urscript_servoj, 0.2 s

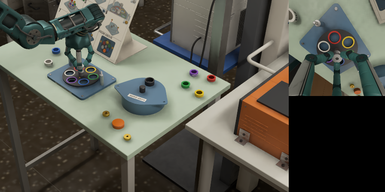R joints -5 33 58 38 -105 72, 519 106 946, 0 0 -100, 49 -87 0, 22, tips 0 -18 152, 16 10 151, -17 10 151. Torso joints 843. Base. Camera -206 -1254 1979, 48 63 -61, 80 -60 1
servoj([-0.0936, 0.5693, 1.0107, 0.6565, -1.8387, 1.2499])
rq_move(218)
set_thumb([0.000, -0.018, 0.152])
set_index([0.016, 0.010, 0.151])
set_middle([-0.017, 0.010, 0.151])
set_torso([0.843])
set_base([0.000, 0.000, 0.0000])

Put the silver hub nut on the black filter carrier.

servoj([-0.0957, 0.5736, 0.9763, 0.6518, -1.8127, 1.2316])
rq_move(243)
set_thumb([0.000, -0.003, 0.145])
set_index([-0.003, 0.000, 0.140])
set_middle([0.002, -0.001, 0.140])
set_base([0.000, 0.000, 0.0004])
